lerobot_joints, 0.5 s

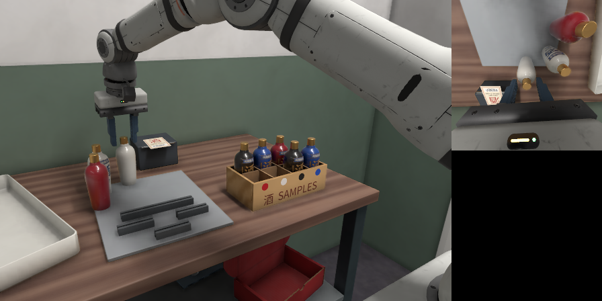R joints -21 55 53 -3 63 18, 764 261 131, 18 2 -98, -7 100 0, 40. Torso joints 455. Base. Camera -11 407 363, 82 -46 -33, -49 -87 0
{"j1.pos": -21.2, "j2.pos": 54.7, "j3.pos": 52.7, "j4.pos": -3.2, "j5.pos": 62.8, "j6.pos": 18.3, "grip.pos": 36, "t1.pos": 454.9, "forward.pos": 0.0, "left.pos": 0.0, "turn_left.pos": 0.0}

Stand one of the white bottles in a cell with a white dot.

{"j1.pos": -21.2, "j2.pos": 54.8, "j3.pos": 52.6, "j4.pos": -3.2, "j5.pos": 62.9, "j6.pos": 18.3, "grip.pos": 0, "t1.pos": 454.8, "forward.pos": 0.1, "left.pos": 0.0, "turn_left.pos": 0.0}
